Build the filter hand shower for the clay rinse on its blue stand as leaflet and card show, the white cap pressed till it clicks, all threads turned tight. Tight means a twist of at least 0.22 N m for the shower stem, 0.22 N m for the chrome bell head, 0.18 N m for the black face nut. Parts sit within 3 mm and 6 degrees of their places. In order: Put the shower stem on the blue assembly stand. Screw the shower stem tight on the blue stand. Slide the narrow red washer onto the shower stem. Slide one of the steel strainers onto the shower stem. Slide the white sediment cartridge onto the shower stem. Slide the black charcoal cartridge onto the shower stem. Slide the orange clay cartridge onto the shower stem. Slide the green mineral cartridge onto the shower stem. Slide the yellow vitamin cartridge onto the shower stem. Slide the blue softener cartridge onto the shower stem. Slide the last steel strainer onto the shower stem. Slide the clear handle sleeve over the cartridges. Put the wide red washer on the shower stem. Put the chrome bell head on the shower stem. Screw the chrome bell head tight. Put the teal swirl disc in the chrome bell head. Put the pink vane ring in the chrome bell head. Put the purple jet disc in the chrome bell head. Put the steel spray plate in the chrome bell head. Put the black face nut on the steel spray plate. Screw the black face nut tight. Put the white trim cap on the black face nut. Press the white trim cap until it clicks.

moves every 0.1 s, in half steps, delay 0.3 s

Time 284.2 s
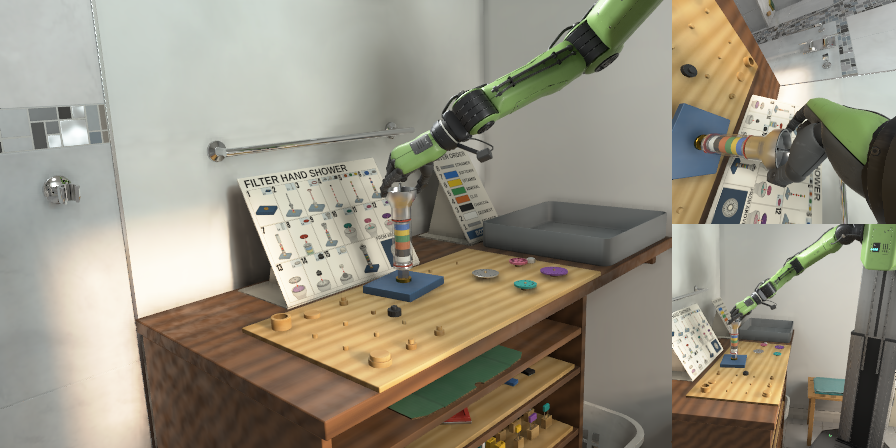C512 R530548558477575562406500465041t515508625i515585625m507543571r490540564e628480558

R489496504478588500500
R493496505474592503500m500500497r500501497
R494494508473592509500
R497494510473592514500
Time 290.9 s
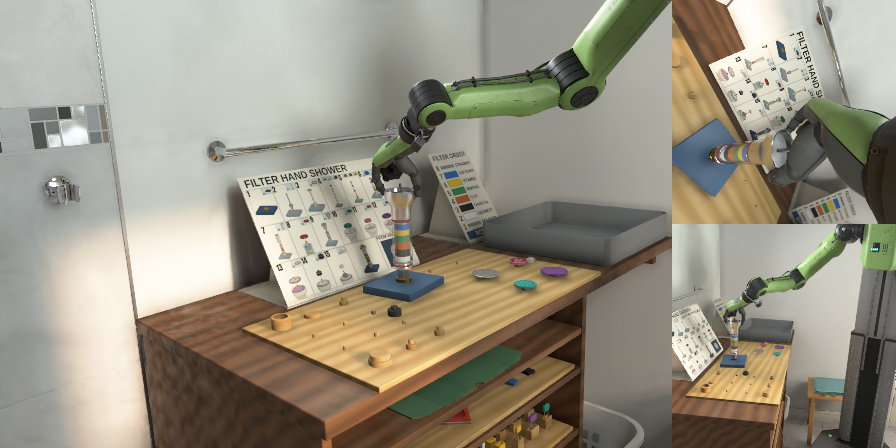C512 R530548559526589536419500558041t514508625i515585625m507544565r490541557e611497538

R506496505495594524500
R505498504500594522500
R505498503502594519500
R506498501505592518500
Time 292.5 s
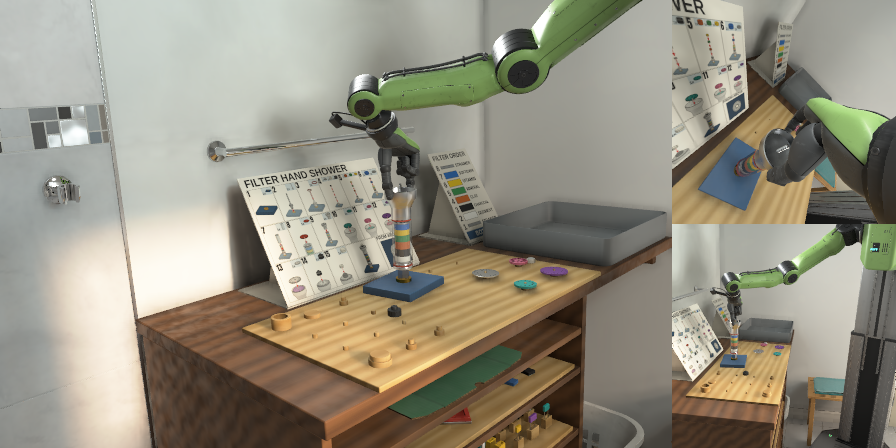C512 R530548559507600495563500577042t516508625i516585625m507545562r489543556e582487523

R498500504496450494500t499495500i500503500
R496500503496422489500t500495500i500505500m500499505r500498504
R497500501496408485500m500498507r501497506
R497500496498406481500i500502500m500498508r501497507
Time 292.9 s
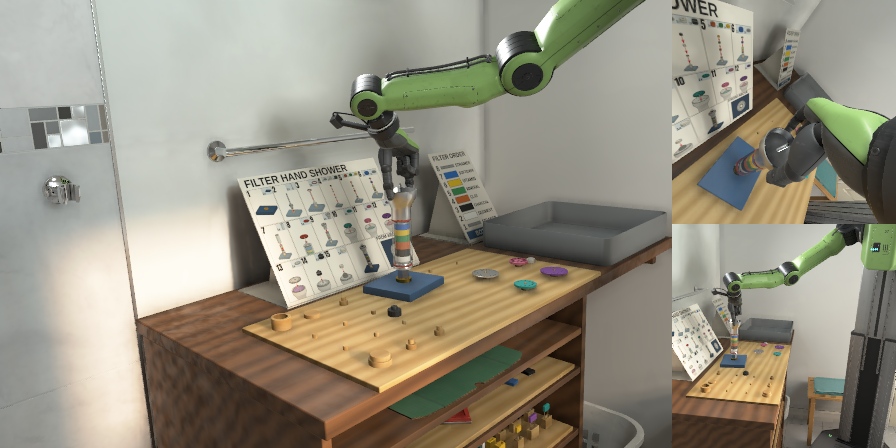C512 R530548559508600494557500582045t516507625i515589625m507545562r489543556e584489524

R495500496502406479500m500500506r501499506
R495502493504408478500t500499499m500500505r500500504
R497504492509408478500r500501503
R497504492513408478500
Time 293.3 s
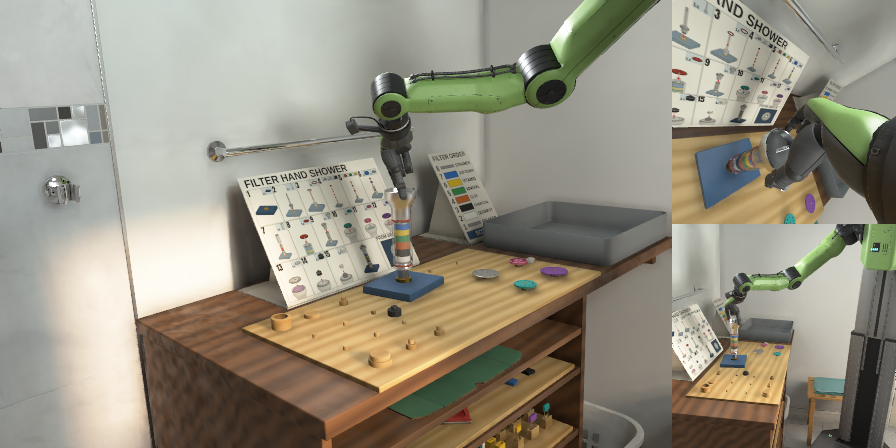C512 R530548559522598502491500600051t515502625i515593625m507543570r490539562e595495530

R499502493517410479500
R503502490520410481500
R505504489525410486500
R506504492528410489500
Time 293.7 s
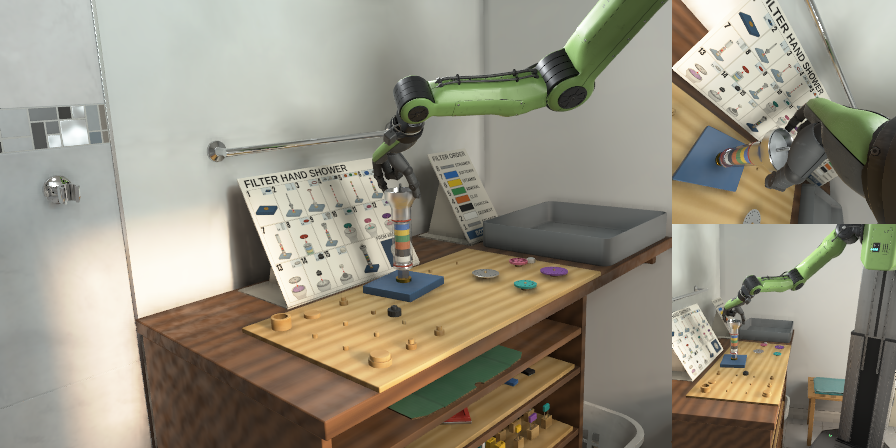C512 R530548559528592527432499573052t515501624i515593625m507543574r490540566e606497536

R507506495527410495500
R509506495523410498500
R511504496517414502500
R512502499510420503500
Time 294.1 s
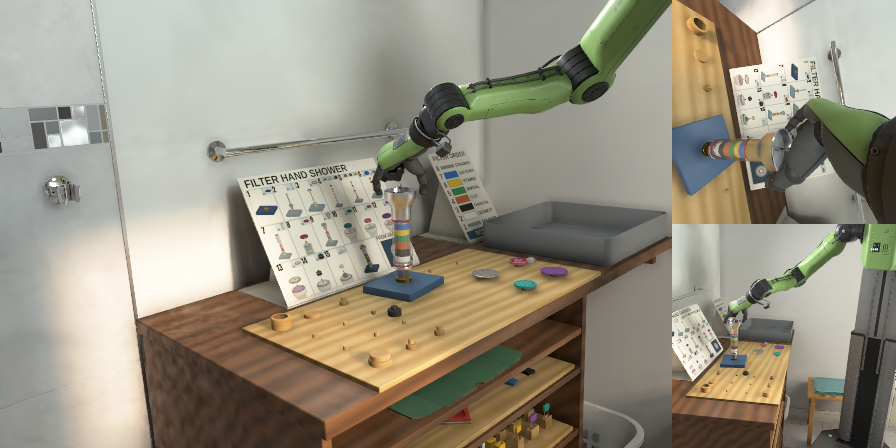C512 R530548559509581557401500516052t515501624i515593625m507543574r490540566e619495545

R510502503502426501500
R508502506496432498500
R506502505496444498500
R505500504498456499500
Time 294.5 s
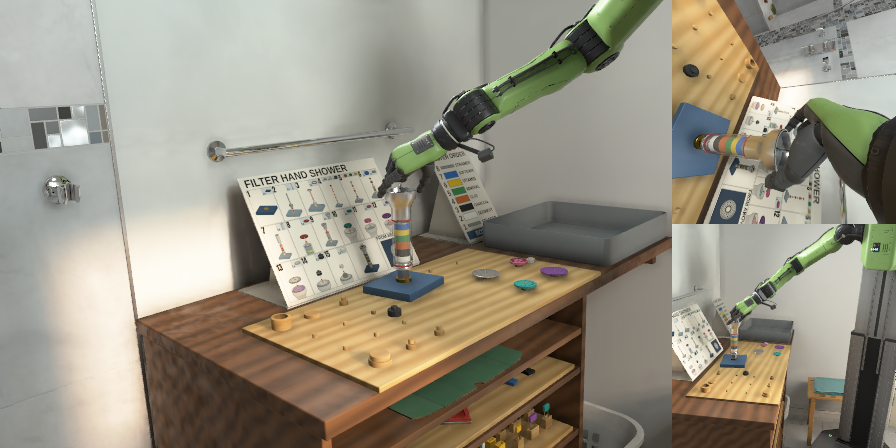C512 R531548558475574562407500463052t515501624i515593625m507543574r490540566e628480558

R503498504498476499500
hold
hold
R500500500500500500500
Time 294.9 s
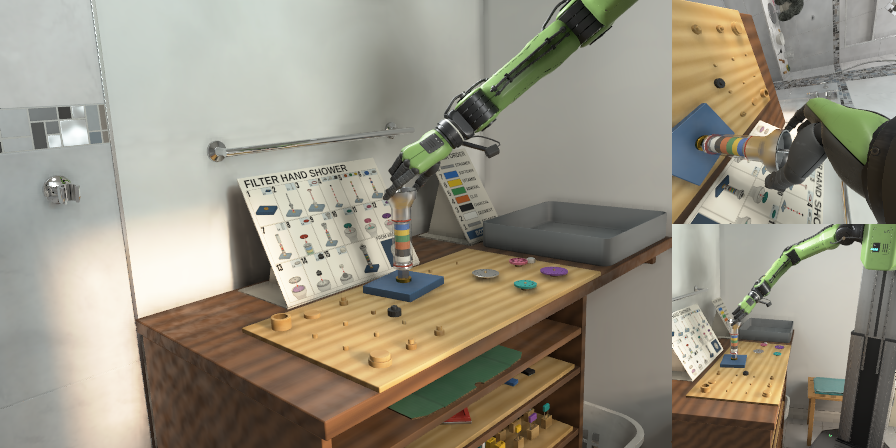C512 R531548558453575546431500428052t515501624i515593625m507543574r490540566e627467564

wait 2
Rt500506500i500495500
Rt500507500i500494500
Rt500507500i500494500
Rt500506500i500494500
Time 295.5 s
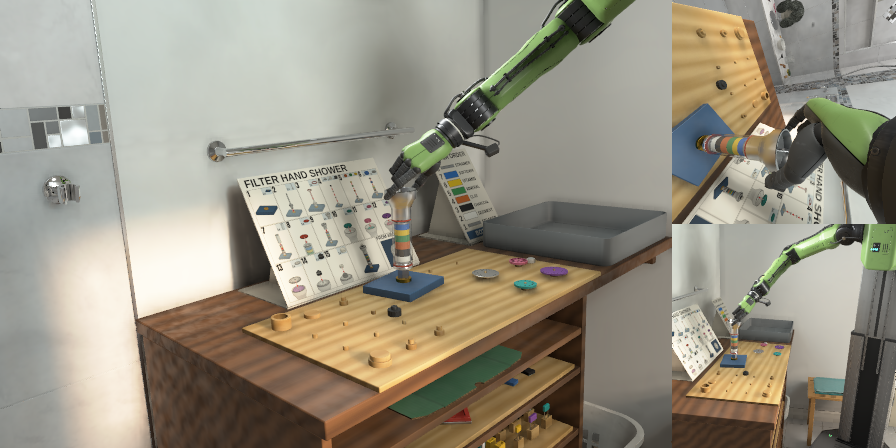C512 R531548559451576544434500425052t515501624i515593625m507543574r490540566e626466565

Rt500501500i500494500
Rt500507500i500493500
Rt500514500i501486500m500500497r500500497
Rt500521499i501481499
Rm500500497r500500497
R498500499500506500500t501521498i501480498m500500497r500500497
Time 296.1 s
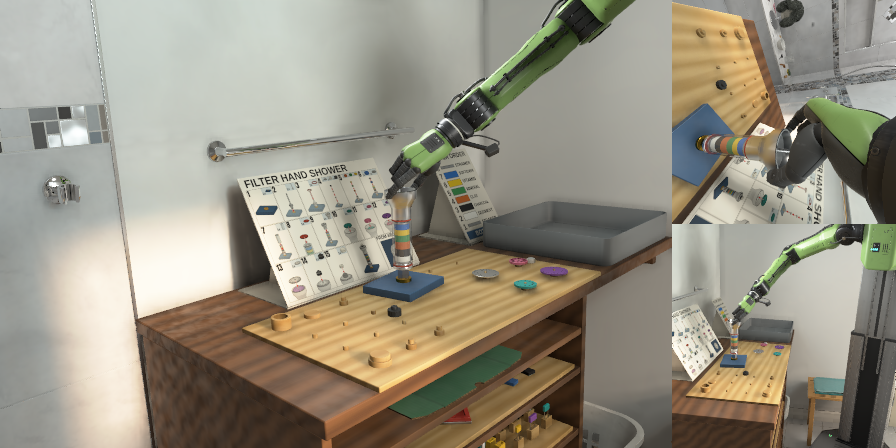C512 R531548559451576544433500425042t515508624i515586625m507543574r490540566e626466565

R496500498500516500500m500500497r500500497
R495500496500534500500m500500497
R494500495502552501500m500500497r500500497
R493500496502562501500
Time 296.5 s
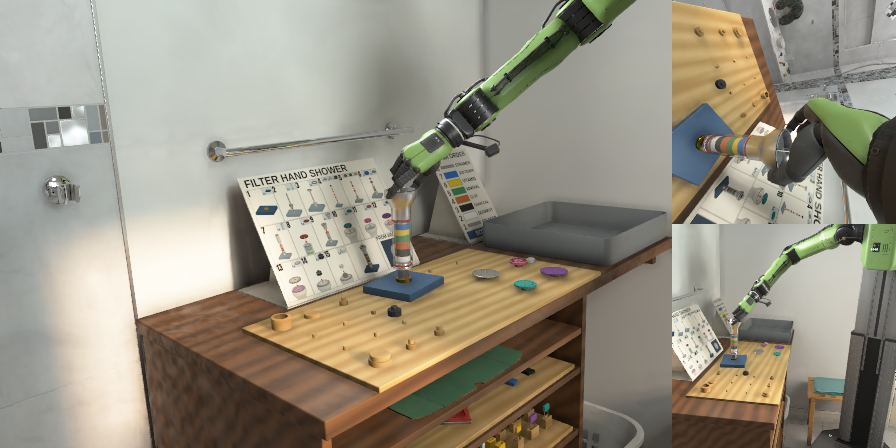C512 R531548559452576545431500427040t515509624i515585625m507543570r490540562e627466564

R492500498500566500500m500500497r500501497
R489498499494572499500
R488498501487578498500
R489496504481582497500m500501498r500501499
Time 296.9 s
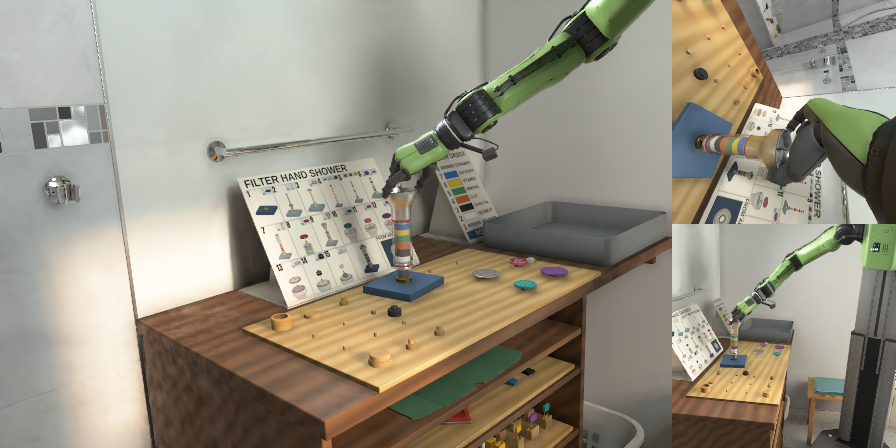C512 R531548558472575560410500457040t515509624i515586625m507543566r490541558e628475561

R490496506478584500500
R491496509475584506500
R495494511475584510500
R497494512478586514500
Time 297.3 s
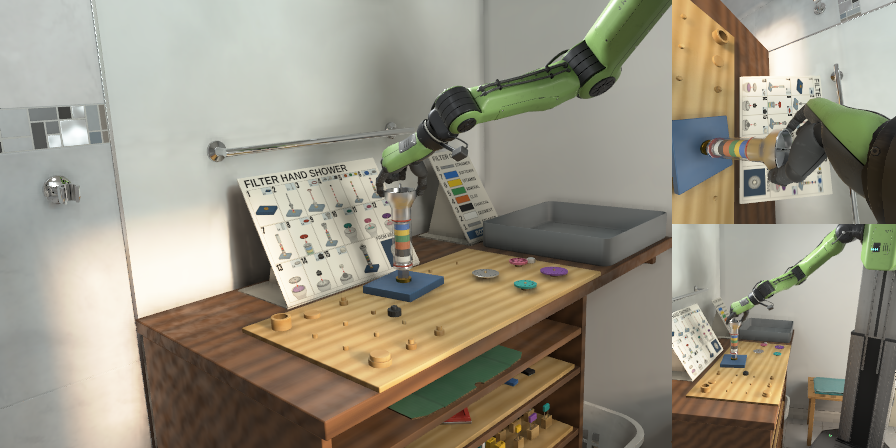C512 R530548558507581558401500513040t514509624i515586625m507544564r490542557e623492548

R499496511480584517500
R502496510484584519500
R504496511489584519500
R505496509491574518500t505520498m500501500r499501499
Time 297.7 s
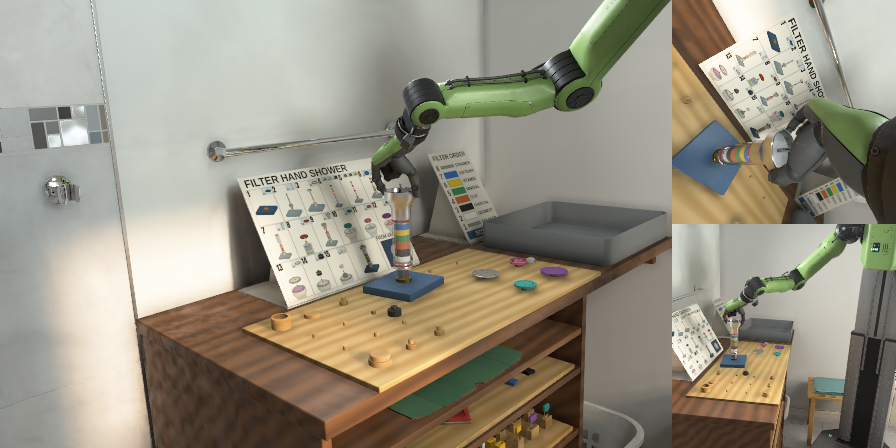C512 R530548558528591531426500567041t514509624i515586625m507544563r490542556e610497538

R504498506496558513500
R505498504498534508500
R504498502
hold
